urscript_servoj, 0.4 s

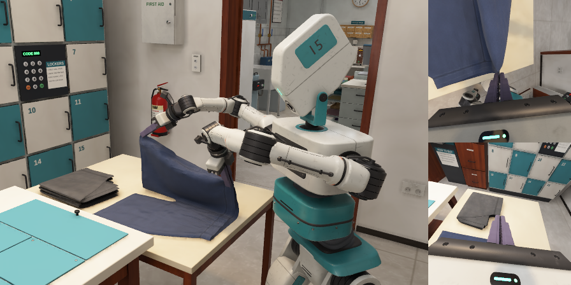R joints 158 82 -146 113 -130 82 75, 502 -580 272, 56 -59 -58, -73 -68 -1, 3. L joints 108 -14 -98 79 -45 64 32, 250 -232 157, -39 -31 -87, -67 -54 50, 4. Torso joints 306. Base. Camera 788 1033 725, -34 -90 -29, -94 34 3
servoj([2.7595, 1.4258, -2.5418, 1.9672, -2.2727, 1.4333, 1.3016]) # right
rq_move(249) # right
servoj([1.8781, -0.2437, -1.7090, 1.3792, -0.7901, 1.1163, 0.5525]) # left
rq_move(246) # left
set_torso([0.306])
set_base([0.000, 0.000, 0.0000])

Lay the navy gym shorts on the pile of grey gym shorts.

servoj([2.5561, 1.3359, -2.4084, 1.9263, -2.2562, 1.4097, 1.3847]) # right
rq_move(255) # right
servoj([1.8377, -0.1989, -1.7194, 1.3862, -0.7918, 1.1196, 0.5043]) # left
rq_move(255) # left
set_torso([0.305])
set_base([0.000, 0.000, -0.0005])
